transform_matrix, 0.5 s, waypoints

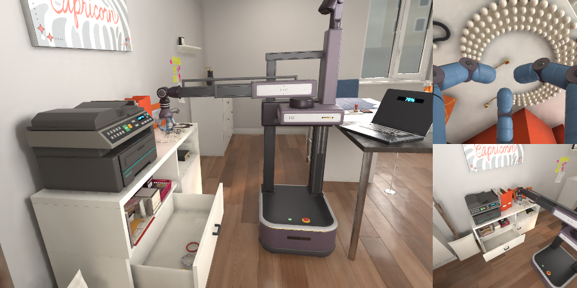R 112 -839 499, 0 0 -100, 96 28 0, 22, tips 0 -19 133, 16 9 133, -17 9 133. Camera 1621 -246 920, -93 -17 -31, -16 99 -4
matrix: -0.278 0.961 0.001 0.112 0.961 0.278 0.002 -0.839 0.001 0.002 -1.000 0.499; gripper: 0.022; thumb: 0.000 -0.019 0.133; index: 0.016 0.009 0.133; middle: -0.017 0.009 0.133

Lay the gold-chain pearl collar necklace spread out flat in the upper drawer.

matrix: -0.278 0.961 0.001 0.112 0.961 0.278 0.001 -0.838 0.001 0.002 -1.000 0.480; gripper: 0.023; thumb: 0.000 -0.019 0.132; index: 0.017 0.009 0.132; middle: -0.017 0.009 0.132
